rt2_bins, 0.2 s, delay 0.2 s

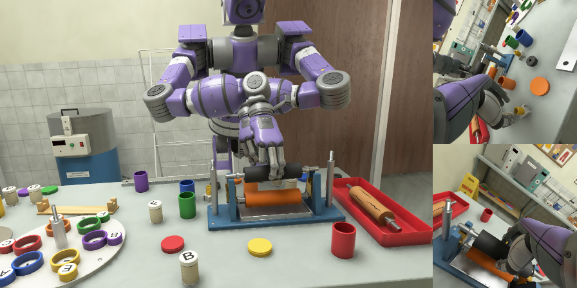R 534 -4 924, 0 1 -100, 100 0 0, 32, tips 16 23 124, 25 70 125, 7 70 126, -11 43 56. L 311 0 882, 10 39 -92, -93 36 5, 28, tips 15 -25 124, 24 -68 125, 6 -68 125, -10 -41 66. Base. Camera 1190 -167 1190, -96 4 -28, 6 100 -5

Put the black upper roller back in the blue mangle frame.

0 128 128 120 128 128 128 209 128 128 128 128 128 128 128 128 128 128 128 128 128 128 128 128 128 128 180 128 128 128 128 128 128 128 128 128 128 128 128 128 128 128
